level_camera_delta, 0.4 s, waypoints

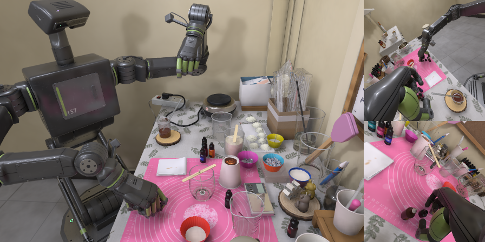R -132 541 460, 0 100 0, 100 0 -8, 17, tips 17 24 106, 17 70 108, 6 44 74, -10 40 66, -21 39 60. L -21 287 824, -20 98 5, 21 -1 98, 20, tips 17 -22 107, 17 -72 108, 7 -44 74, -10 -41 66, -22 -39 59. Camera 550, -3 49 87, 100 7 0

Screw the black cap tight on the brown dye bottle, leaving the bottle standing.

R499514500500500500501t500500500i500500499m500500501r500500500l501500499 L500500500500500500501t500500499i500500500m500500500r500500500l500500500
